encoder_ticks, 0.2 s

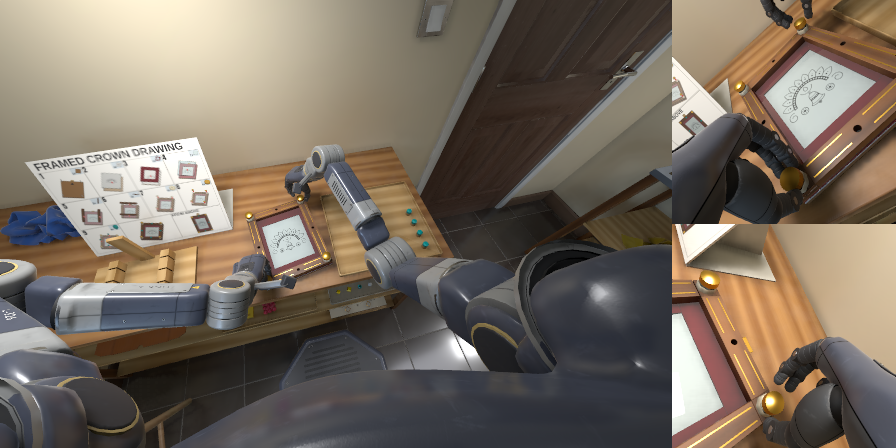R joints -11 42 -6 58 22 -67 -30, 620 -7 866, 1 0 -100, 72 69 0, 35, tips 15 22 125, 24 72 125, 6 72 126, -10 40 66, -22 39 59. L joints 45 73 -134 124 9 -75 108, 351 130 854, 0 -1 -100, -100 0 0, 18, tips 14 -26 124, 24 -60 126, 6 -58 125, -10 -43 56, -22 -42 51. Torso joints 619. Base. Head -13 57. Camera 102 -14 1467, 52 -12 -84, -22 -97 0
1926,2526,1982,2708,2297,1288,1702,35,15,22,125,24,72,125,6,72,126,-10,40,66,-22,39,59,2559,2874,518,3464,2147,1191,3282,18,14,-26,124,24,-60,126,6,-58,125,-10,-43,56,-22,-42,51,619,0,0,2048,1900,2700

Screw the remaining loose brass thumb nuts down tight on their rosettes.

1923,2522,1982,2693,2298,1309,1697,35,15,22,125,24,72,125,6,72,126,-10,40,66,-21,39,60,2559,2873,518,3464,2147,1190,3282,2,16,-34,123,23,-53,124,6,-56,124,-10,-43,56,-22,-42,51,619,0,0,2048,1901,2699
